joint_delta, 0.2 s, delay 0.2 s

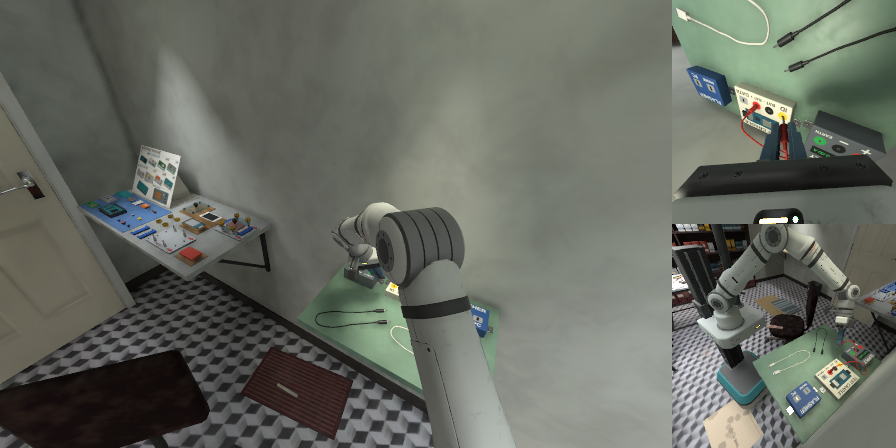R joints -31 42 84 -38 59 52, 653 223 111, 29 -45 -84, 6 89 -46, 11. Torso joints 492. Base. Camera 8 191 696, 82 23 -53, 28 -96 1

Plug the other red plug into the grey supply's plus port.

R465528469354363784490 B500500500
